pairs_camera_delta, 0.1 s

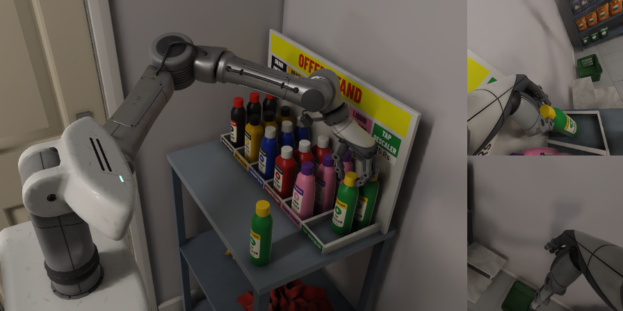R 387 225 362, -1 82 58, 89 -26 37, 104, tips 9 -10 133, 25 112 135, 7 113 135, -11 113 131. L 284 53 1054, 0 82 57, -85 -30 44, 26, tips 15 -29 134, 26 -71 135, 6 -72 135, -11 -46 61. Base. Camera 826, 0 -82 -58

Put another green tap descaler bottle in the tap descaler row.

R: position x=+0 y=+0 z=+0 rotation rx=+0.0 ry=+0.0 rz=-0.1 | L: position x=+0 y=-4 z=-2 grip=+1 thumb thumb_x=+0 thumb_y=+0 thumb_z=-1 index index_x=+0 index_y=-1 index_z=+0 middle middle_x=+0 middle_y=-1 middle_z=+0 ring ring_x=+0 ring_y=+1 ring_z=+0 | base forward=+0 left=+0 turn_left=+0.0
